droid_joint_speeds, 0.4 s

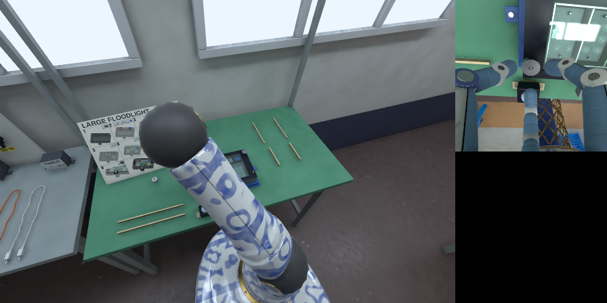R joints -46 36 -35 117 34 37 105, 452 122 912, 1 0 -100, -44 -90 -1, 38, tips 0 -27 147, 24 13 146, -24 13 147. Torso joints 585. Base. Camera 14 129 1605, 61 -19 -77, -29 -96 0

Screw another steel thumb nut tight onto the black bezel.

[-0.03, -0.06, -0.01, -0.07, -0.12, 0.09, -0.07, 0.72, 0.000, 0.000, 0.000, 0.000, 0.000, 0.000, 0.000, 0.000, 0.000, 0.000, 0.000, 0.000, 0.000]
